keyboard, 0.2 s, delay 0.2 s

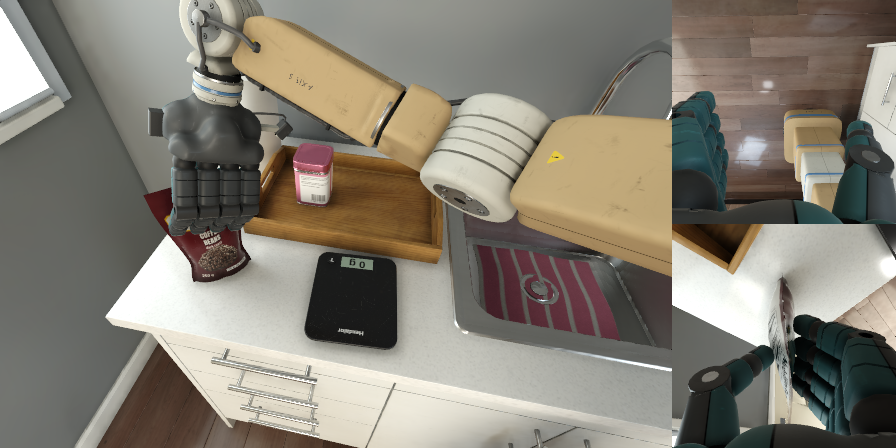R -198 358 373, -27 94 -21, 50 -4 -86, 22, tips 0 -26 179, 43 21 183, 14 21 183, -14 21 183, -43 21 183. L -345 391 -365, 0 100 0, 19 0 98, 156, tips 0 97 180, 43 -93 183, 14 -93 183, -14 -93 183, -43 -93 183. Camera 510, 2 71 70, 100 -3 0

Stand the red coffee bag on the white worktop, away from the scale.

R> d2 r10 w1 k1 z54 thumb 0 -7 0 index 0 9 0 middle 0 8 0 ring 0 8 0 little 0 11 0
